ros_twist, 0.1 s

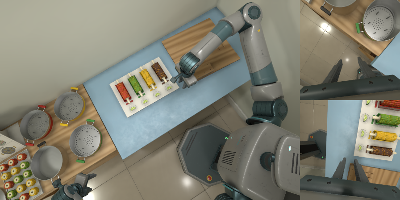R 490 -219 180, -1 0 -100, 85 -53 0, 32. L 680 502 140, 0 1 -100, 24 -97 0, 62. Base. Camera 443 135 1086, 18 -19 -96, -88 -48 -7

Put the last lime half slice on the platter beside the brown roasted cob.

finished: true
